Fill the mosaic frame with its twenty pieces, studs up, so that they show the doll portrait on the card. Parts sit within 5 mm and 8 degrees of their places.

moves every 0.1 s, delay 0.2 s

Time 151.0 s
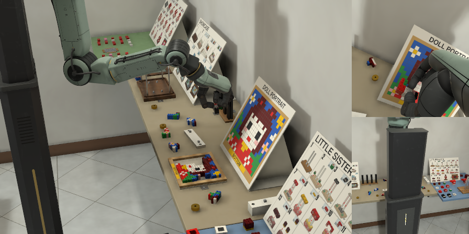C525 R526691665500599514598497518003t522539629i524568631m508554576r486552567e417651673

R486513482500470501500
R484516482500467501500
R482518483500465501500
R481520483500464501500
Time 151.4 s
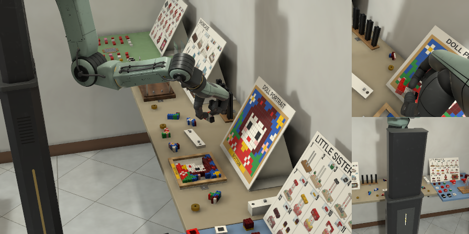C525 R519697657494599513580497560003t522539629i524568631m508554576r486552567e426650668

R481523483500464502500
R480526484499464502500
R480527486499464501500
R481527489499466501500
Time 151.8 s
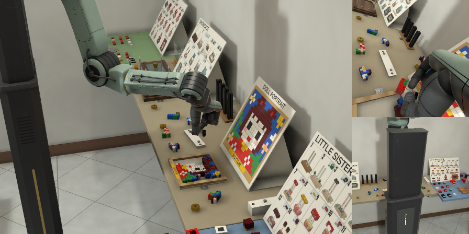C525 R510707650488599508536497593003t522539629i524568631m508554576r486552567e437647660

R484525491499470502500
R487522494499475502500
R491520496499479501500
R495518498499487501500
